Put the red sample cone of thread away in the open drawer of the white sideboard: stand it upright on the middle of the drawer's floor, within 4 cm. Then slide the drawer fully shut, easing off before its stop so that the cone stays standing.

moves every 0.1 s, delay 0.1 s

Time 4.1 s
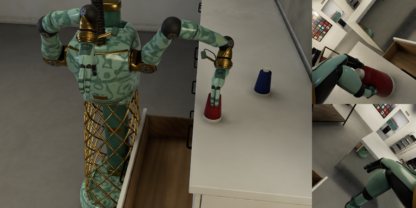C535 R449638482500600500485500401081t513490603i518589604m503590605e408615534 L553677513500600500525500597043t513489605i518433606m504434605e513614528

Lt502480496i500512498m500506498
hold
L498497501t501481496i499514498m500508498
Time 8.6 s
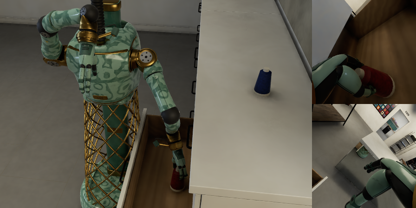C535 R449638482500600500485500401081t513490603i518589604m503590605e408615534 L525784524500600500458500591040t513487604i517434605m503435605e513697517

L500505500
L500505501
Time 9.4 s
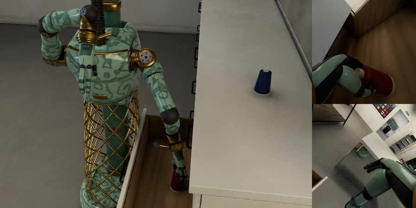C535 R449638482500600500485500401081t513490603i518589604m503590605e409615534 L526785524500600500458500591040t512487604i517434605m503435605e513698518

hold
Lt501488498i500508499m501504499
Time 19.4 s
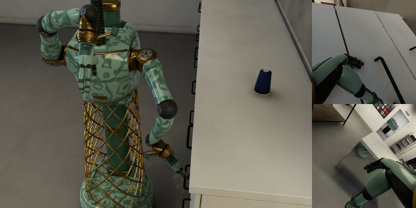C535 R449638482500600500485500401081t513490603i518589604m503590605e408615534 L530768516555573541453486587081t512511603i518411604m504410605e510681506

hold
L503500501
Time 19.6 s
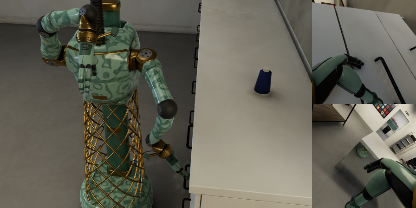C535 R449638482500600500485500401081t513490603i518589604m503590605e409615534 L530768515555573541453487587081t512511603i518411604m504411605e510681506

L504500501
L504500501
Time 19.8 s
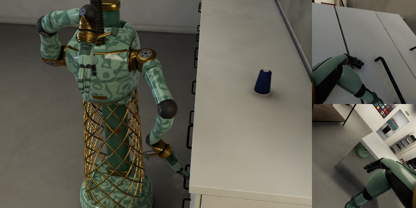C535 R449638482500600500485500401081t513490603i518589604m503590605e409615534 L530768515555573541453487587081t512511603i518411604m504412605e510681506

L504500501m497497500
L505500501m496496500
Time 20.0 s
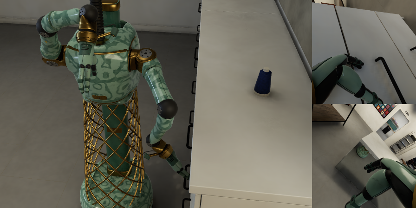C535 R449638482500600500485500401081t513490603i518589604m503590605e409615534 L530768515555573540453487588081t512511603i518411604m505412605e510681506

hold
L500500501500500500500m495494500
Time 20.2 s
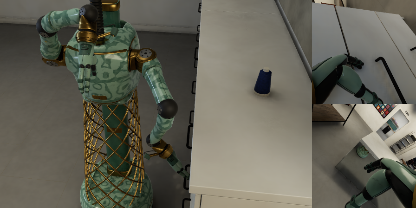C535 R449638482500600500485500401081t513490603i518589604m503590605e409615534 L530768515555573540454487588081t512511603i518411604m505413605e511681506

L500500502500499500500m495493500
hold
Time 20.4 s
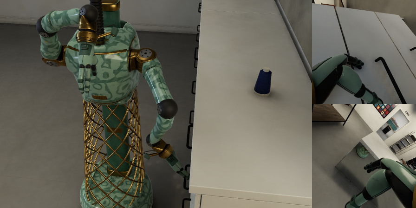C535 R449638482500600500485500401081t513490603i518589604m503590605e409615534 L530768515555573540454486588081t512511603i518411604m504412606e511681506

Lm496494499
Lm496494499
L503500501m496493499
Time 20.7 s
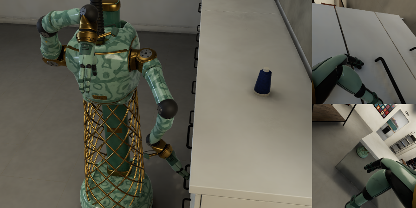C535 R449638482500600500485500401081t513490603i518589604m503590605e409615534 L530768515555573540454486588081t512511603i518411604m504412606e510681506

hold
L500500502m495493498
L493499503
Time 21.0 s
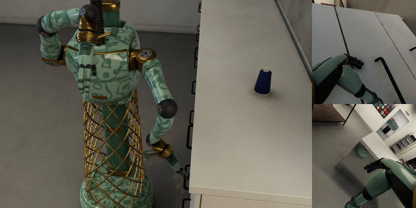C535 R449638482500600500485500401081t513490603i518589604m503590605e409615534 L530768515555573540454486588081t512511603i518411604m504411606e510681506

L484497504500499499500
L473495505m499497499
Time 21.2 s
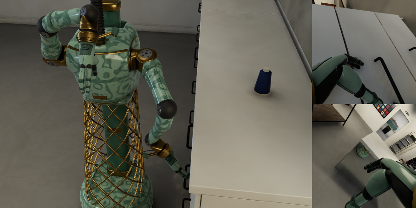C535 R450638482500600500485500401081t513490603i518589604m503590605e409615534 L528768516555573541453486587081t512511603i518411604m500406605e510681506

L467493505m503503500
R497500502 L467494505m504505501
